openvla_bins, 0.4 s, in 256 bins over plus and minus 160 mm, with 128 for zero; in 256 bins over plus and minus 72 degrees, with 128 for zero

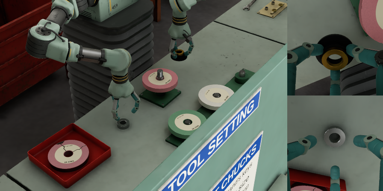R -82 59 1814, 2 79 61, 58 48 -66, 68, tips 0 -42 147, 37 21 146, -36 21 147. L 153 -185 2015, 3 79 61, -63 49 -60, 42, tips 0 28 145, 25 -15 146, -26 -15 146. Base. Camera 1226, -3 -79 -61

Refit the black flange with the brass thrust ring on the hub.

128 128 128 128 128 128 122 128 128 128 128 128 128 128 128 128 87 154 78 128 128 128 50 128 128 128 128 128 128 128 128 128 128 128 128
